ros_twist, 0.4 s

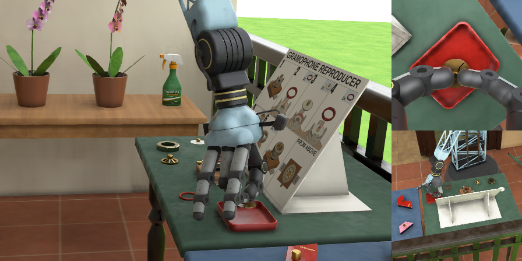R 550 -564 40, 11 -26 -96, -84 -54 5, 3, tips 0 -15 158, 30 120 162, 0 11 160, -30 118 162. Camera -1 -1462 453, 42 87 -26, 90 -42 5

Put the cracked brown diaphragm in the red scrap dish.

twist: {linear: {x: 0.005, y: -0.008, z: -0.053}, angular: {x: 0.00, y: 0.00, z: 0.00}}
gripper: {position: 0.000}
thumb: {thumb_x: 0.000, thumb_y: 0.000, thumb_z: 0.000}
index: {index_x: 0.000, index_y: 0.000, index_z: 0.000}
middle: {middle_x: 0.000, middle_y: 0.000, middle_z: 0.000}
ring: {ring_x: 0.000, ring_y: -0.003, ring_z: 0.002}
